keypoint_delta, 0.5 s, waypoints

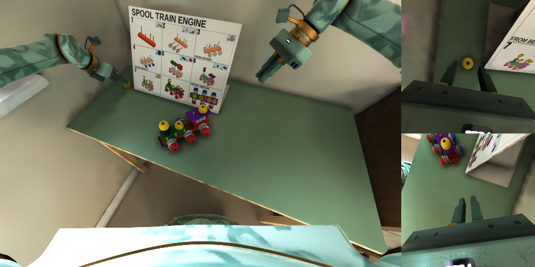R 203 287 392, -50 86 -10, -19 0 98, 13. L -365 399 522, 23 86 45, 89 0 -45, 47. Base. Camera 447, 0 86 51, 100 0 0

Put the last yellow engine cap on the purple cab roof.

R500501500 L508532516500499499501500499 B500500500
